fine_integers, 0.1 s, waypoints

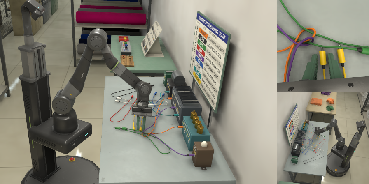R 521 102 15, 12 -28 -95, -92 -40 0, 20. Base. Camera 1137 -1179 921, -40 81 -43, 88 47 5
52147,10224,1548,24648,-16092,3832,2027,0,0,0

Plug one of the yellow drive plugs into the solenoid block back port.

52147,10202,1648,24677,-16098,3848,41,20,5,1
